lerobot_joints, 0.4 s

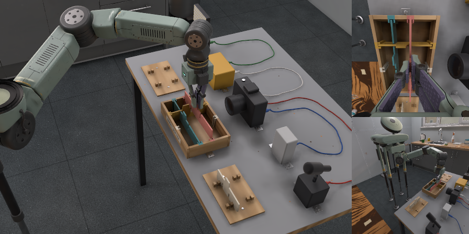R joints -54 108 88 85 70 91 -131, 779 77 100, 1 -5 -100, 99 14 0, 3. Torso joints 583. Camera 453 -882 1029, 19 69 -70, 97 -25 2
{"j1.pos": -53.7, "j2.pos": 108.1, "j3.pos": 88.1, "j4.pos": 85.4, "j5.pos": 69.8, "j6.pos": 91.2, "j7.pos": -130.8, "grip.pos": 2, "t1.pos": 583.1}

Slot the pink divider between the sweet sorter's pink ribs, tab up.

{"j1.pos": -52.4, "j2.pos": 107.9, "j3.pos": 90.6, "j4.pos": 86.6, "j5.pos": 71.9, "j6.pos": 90.5, "j7.pos": -132.4, "grip.pos": 0, "t1.pos": 583.1}
